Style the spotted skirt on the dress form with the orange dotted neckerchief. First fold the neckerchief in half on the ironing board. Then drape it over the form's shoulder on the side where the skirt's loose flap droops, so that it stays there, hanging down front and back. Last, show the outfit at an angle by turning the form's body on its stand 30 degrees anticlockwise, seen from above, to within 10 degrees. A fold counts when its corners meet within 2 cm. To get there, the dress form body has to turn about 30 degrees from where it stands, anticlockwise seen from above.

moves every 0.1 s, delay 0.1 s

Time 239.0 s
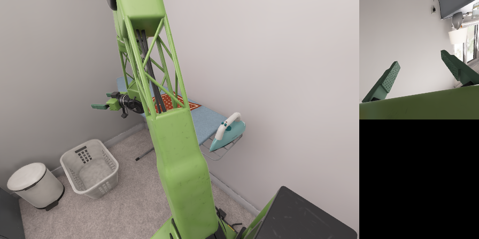C539 R392607431406517531469502405104e470489373

hold
B500500496
B500499486
B500499472
B500498458
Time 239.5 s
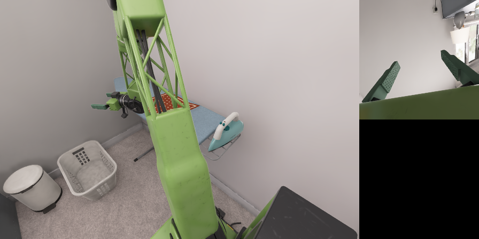C539 R392607431407517531469502405104e469489372

B500498447
B500497438
B501497431
B501497427
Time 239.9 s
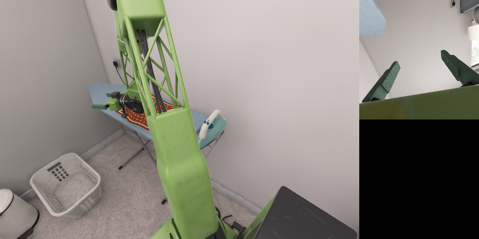C539 R392607431406517531469502405104e468489371

B500497426
B501497428
B501497433
B501497440
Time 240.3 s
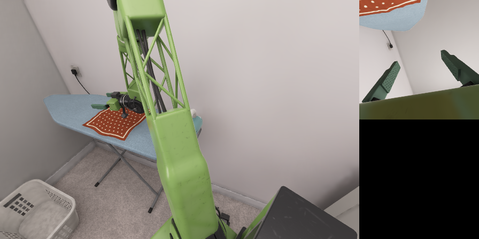C539 R392607431406517531469502405104e468489371

B501498450
B501499462
B501499476
B500499490
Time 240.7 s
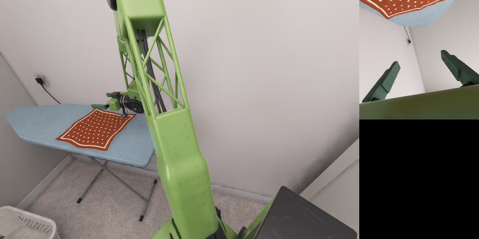C539 R392606431406517531469502405104e469489372

hold
hold
hold
hold
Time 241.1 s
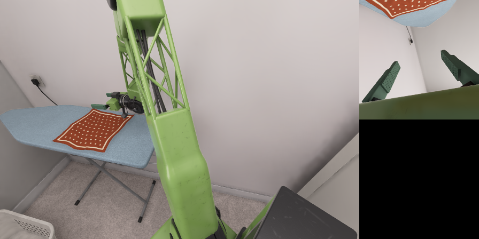C539 R392607431406517531469502405104e470489373

hold
R492500495500494498497
R483500489499487496492
R477499484499482495500
R474500481501479493494
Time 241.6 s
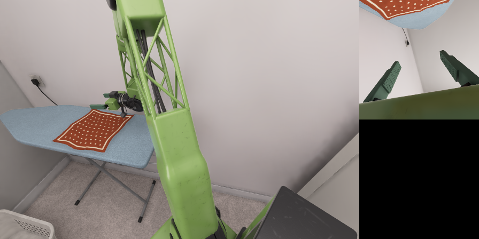C539 R388607429405520522478502403096e470489372

R471501478503477490500
R469501477504475487493
R468501476507473485500
R468502476510473483492
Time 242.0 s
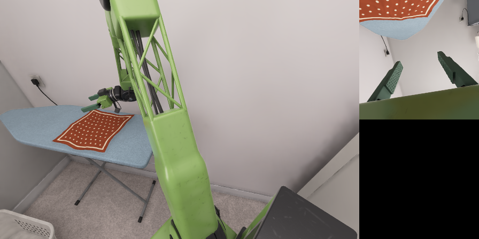C539 R376607420406534491512506401083e466489371

R470503478513475482500
R471502480515477482492
R471503482517479482500
R471503483520480482500
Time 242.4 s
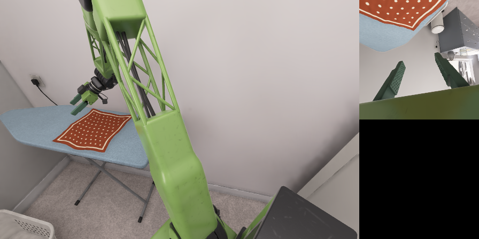C539 R362608410427560467551515415068e457489364

R472502484521481482500
R472502486522483484500
R471502488523484486500
R471500489524485487497
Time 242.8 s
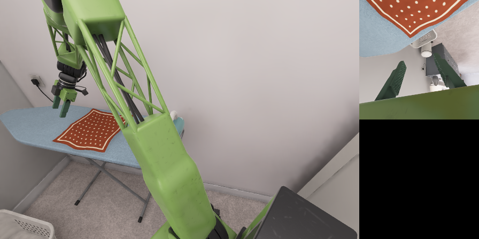C539 R350609403455585473576521439068e446488354

R471499490524486489497
R473498491522487492500
R475498493520489493500
R479499494517491495500
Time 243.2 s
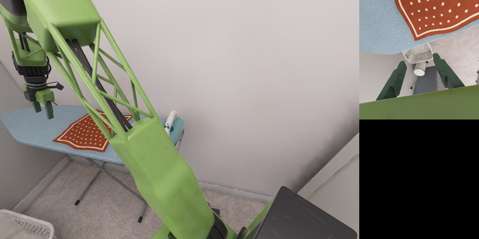C539 R337608399473596497591524465065e436489343

R483498495513493497500
R492498498507496499500
hold
hold
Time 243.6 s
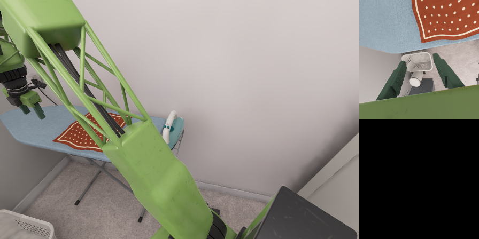C539 R330608397478597513595525480065e431489338

hold
hold
R500502500500500499497
R499510502499500498500
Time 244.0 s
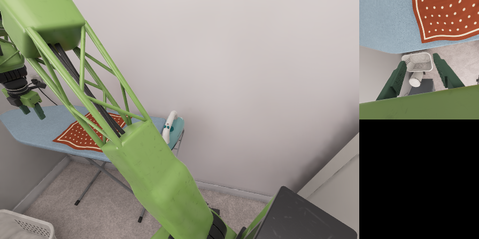C539 R330608397478597513595525480065e431489337

R498520504498500496493
R498533508496501494500
R498542509495501493494
R498546510495500492500
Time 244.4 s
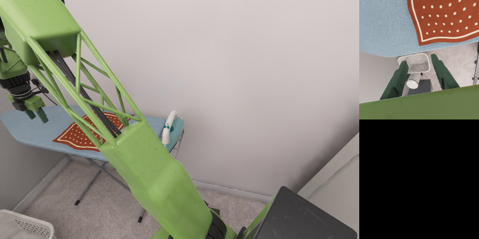C539 R330618399484598509596517478053e425494342

R497546510495500492493
R497546510496501492500
R498545509496501493500
R499539506497500495500
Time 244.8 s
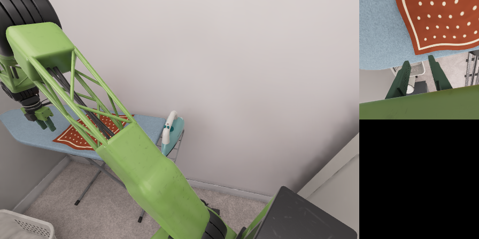C539 R328638403496600503597504477043e413507351

R500534504498500497500
R500528501
R500523500
R500513500
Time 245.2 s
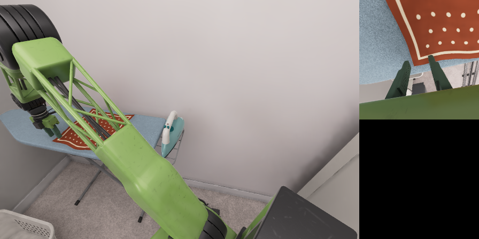C539 R328653405501600500597499477043e405516357

R500504500
R500500500
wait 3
R500501500
R500504500
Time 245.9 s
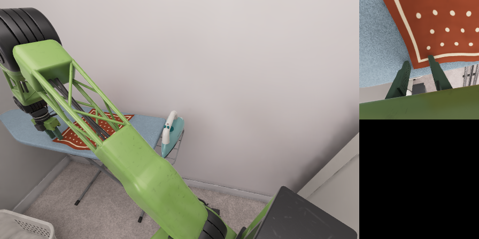C539 R328655405500600500597500477043e404518358

R500506500
R500506500
R500505500
R500506500
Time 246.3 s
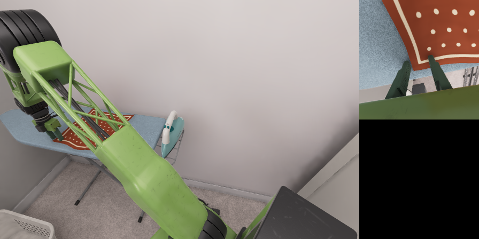C539 R328657405500600500597500477043e403519358

R500506500
R500500500
hold
hold
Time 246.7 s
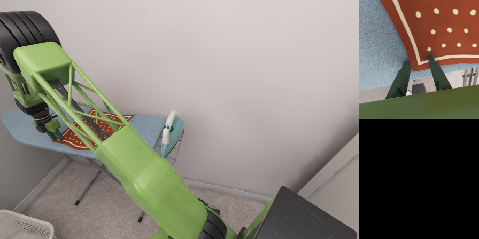C539 R328657405501600500597499477043e403519358

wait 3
R500502500
R500504500500500500493
R501504500
R502504499500500500490
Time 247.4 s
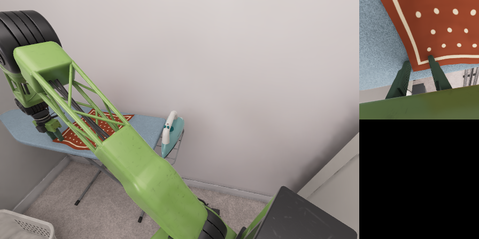C539 R328657405500600500597499477040e402519358

R503504499
R503504499501500501492
R503504499
R502504499500500500494
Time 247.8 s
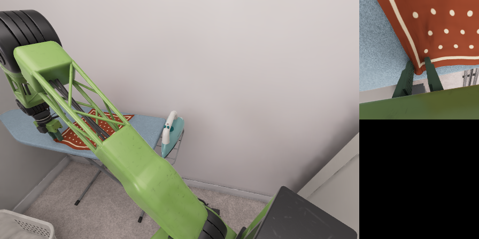C539 R330658405500600500597500477023e403519358

R503504499
R503504500500500500494
R504504499
R503504499500500501496
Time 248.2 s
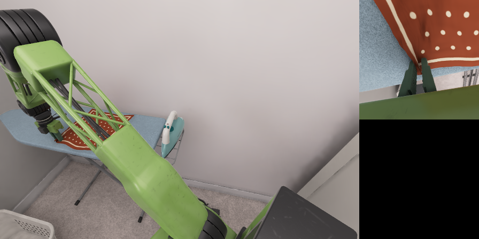C539 R331659404501600500597499477011e403518358

R504504499
R504503499
R504502499500500499495
R504502499
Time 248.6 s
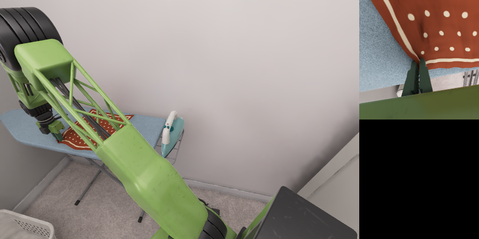C539 R332659404499600500597501477005e404518358

hold
hold
hold
R504492502
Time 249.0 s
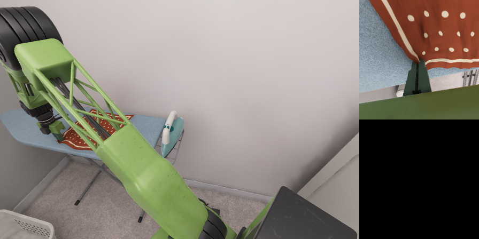C539 R333659404500600500597500477002e404517358

R508482504501500501500
R516474509503500503500
R523473513504500504500
R528473515504500505500
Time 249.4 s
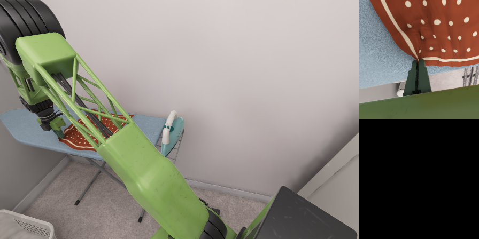C539 R337653406498600502597502477002e410512357

R529474515504500505500
R530475515504500505500
R531477515505500506500
R535484511505500505500
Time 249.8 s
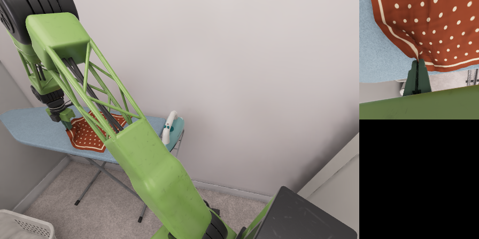C539 R349641412491599508597511477002e424501356

R538492505505500505500
R540499502505500504500
R541501499505500504500
R539506494504500503500
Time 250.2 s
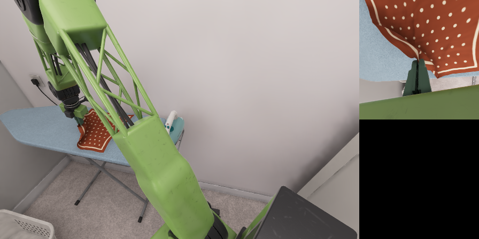C539 R365637415483597515595520478002e437492353

R538509489
R533513480499500499500
R528517473497500497500
R522521468495500495500
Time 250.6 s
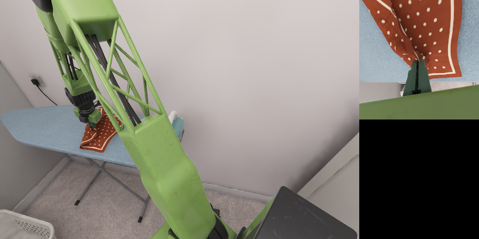C539 R382641410480596518595524479002e445487351

R517523467494500493500
R508525467492500491500
R500526468490500490500
R498523476491500491500
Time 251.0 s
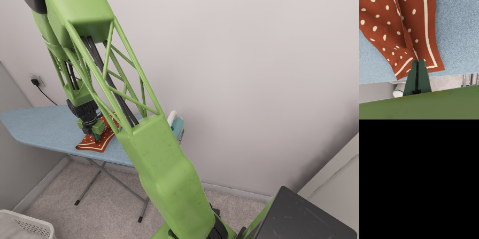C539 R389650396490599510597512478002e441489351

R500517484494500493512
R501508492
R502501497499500499525
R506496499499500500500
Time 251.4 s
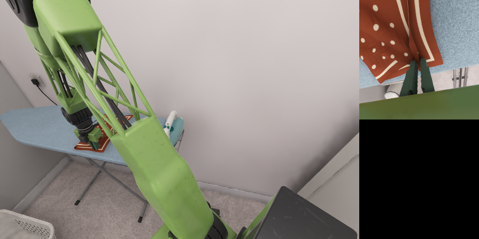C539 R389658389500600501597500477014e433494352

R507495499499500500511
R505487499
R502476501500498500508
R503467508502489501500
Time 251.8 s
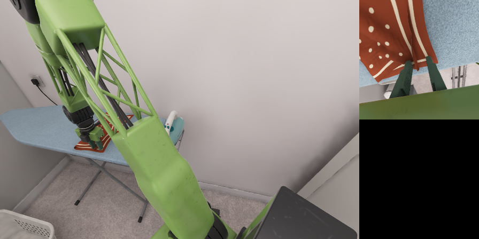C539 R391655388500600500597500477033e436492351

R506463516503479502508
R509465521504472502500
R510470524505468502508
R511474525505466502500
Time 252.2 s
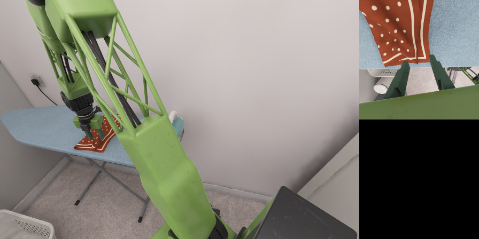C539 R393640394497600504600503504048e447484346

R511474524506466502508
R510475525507467501500
R510474525507467500507
R511473525508466499500
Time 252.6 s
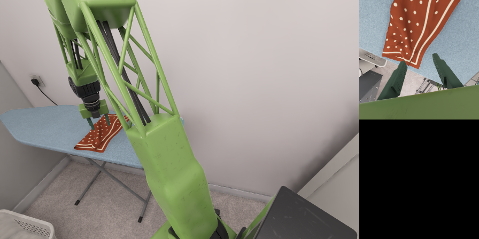C539 R398628405491599509585503553063e458480344

R511473524508466498507
R511471524509467498500
R511471526510467497504
R510473522509470497500
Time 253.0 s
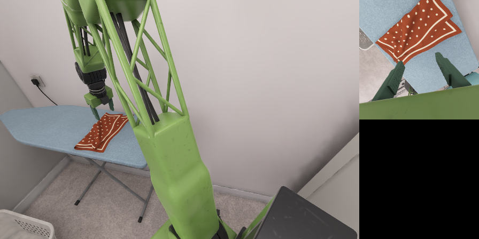C539 R403616416487598515549493587076e467476342

R507480517507477497500
R504488510504486498500
R502495504
R500499501501499500500
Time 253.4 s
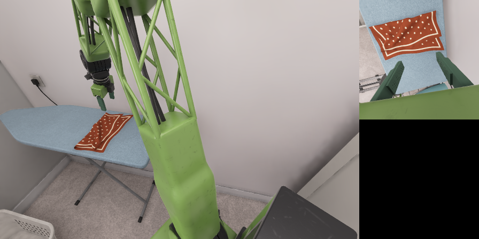C539 R406607423484597520515482597080e472474340

hold
R500500500500500500496
R499506504499500499500
R497513510498501499489
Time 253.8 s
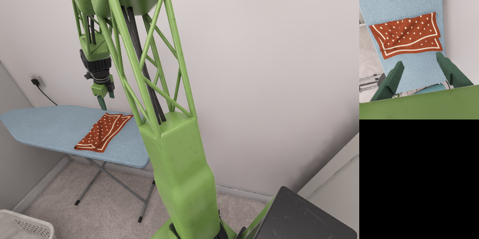C539 R406607423484597521514482597079e472474339

R494523519496501498500
R492532526495500496491
R490539530495500495500
R490539530494501495491
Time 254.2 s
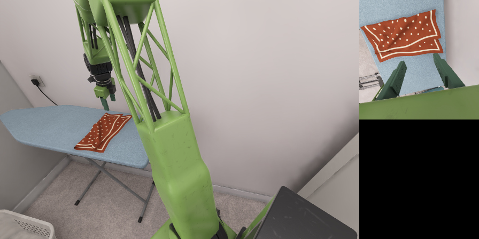C539 R404616431488598516514486598061e465480351

R491538530494501496500
R490539531495501496491
R491539529495501496500
R491539526495500496497
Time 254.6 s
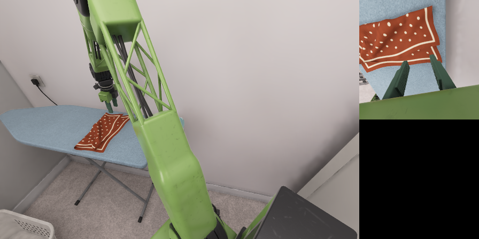C539 R399633444495600507515494599045e453493370

R494536521496500497500
R496530515497500498500
R497524509
R499523503
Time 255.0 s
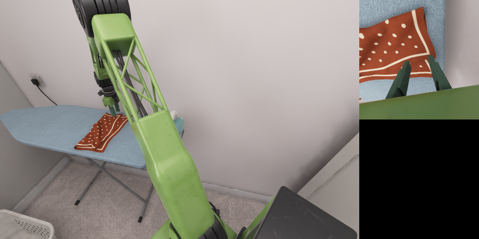C539 R397649453500600500515500599042e445506384

R500519500
R500512500
R500506500
R500505500500500500494
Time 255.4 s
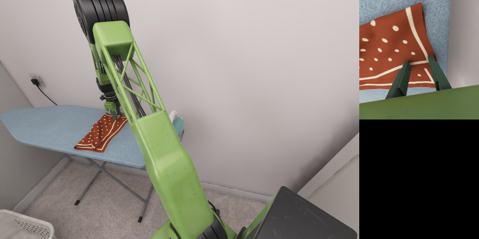C539 R396657454500600500515500599042e443510388

R500504499
R500505498500500500490
R500504496
R499504496500500500492
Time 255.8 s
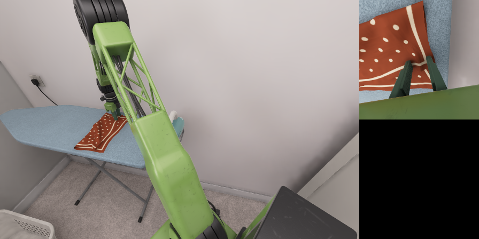C539 R396658454500600500515500599030e442511388

R499504496
R499504496499500500494
R499504496
R499504495500500500494
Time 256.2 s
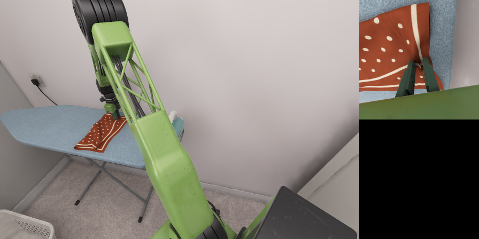C539 R396658452500600500515500599016e442511388

R499504495
R499504495499500500497
R499504496
R499503495500500500495
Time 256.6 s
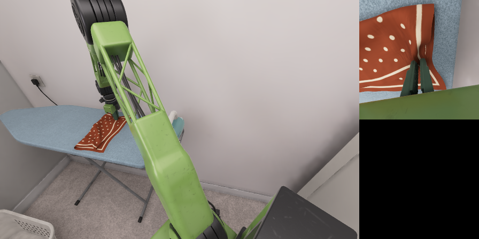C539 R396659451500600500515500599006e441510387

R499503495
R499502495
hold
hold
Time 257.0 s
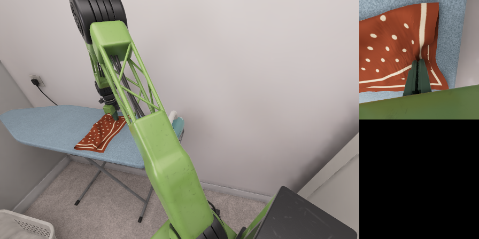C539 R395659449500600501515499599002e441510386

hold
R505497499499501500500
R511493499499503500500
R519493500499506500500
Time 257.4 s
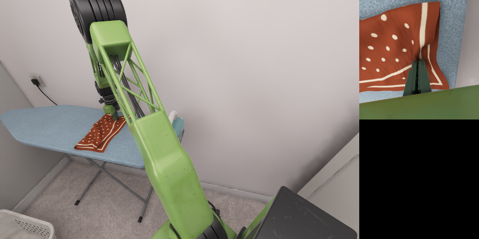C539 R396659449500600500515500599002e442509386

R524497500499508499500
R527501501500509499500
R526501501500509500500
R522501500500509500500
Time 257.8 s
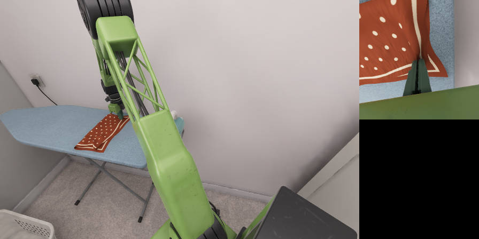C539 R406657449500600499526501597002e447506386

R518501501500507500500
R510500500
R504500500500501500500
R500500500
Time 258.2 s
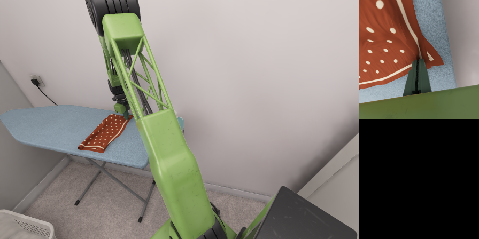C539 R413657449500600499535501594002e452505387

hold
hold
R501501499
R502503498
R502505498
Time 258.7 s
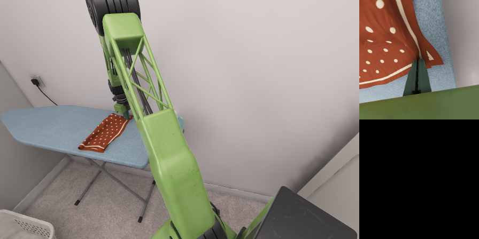C539 R414658449500600499535501594002e452505387

R501506500501500499510
R501504503501500499509
R501501505500500500518
R502501506
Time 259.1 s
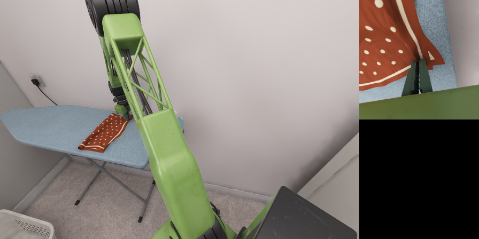C539 R414659449501600500535499594008e452505388

R502501506500500500521
R503501506
R502502505500500500515
R502502506
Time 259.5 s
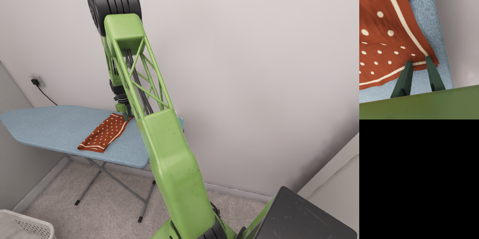C539 R415658452500600500535500594030e453505388

R502502506
hold
R501501502
R500493501
